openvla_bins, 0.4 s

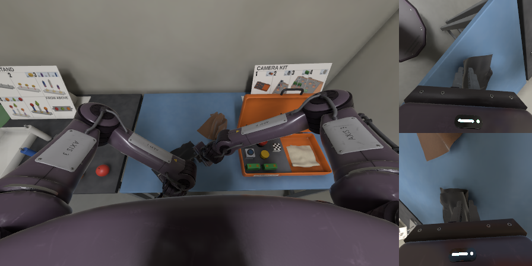R -10 113 755, -32 17 93, 60 80 6, 15. L -152 222 688, -32 16 93, -59 -81 -6, 12. Base. Head -3 58. Camera 730, 0 -52 -85

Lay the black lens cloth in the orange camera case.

130 127 123 126 130 127 37 130 126 123 126 131 126 37 128 128 128 128 128
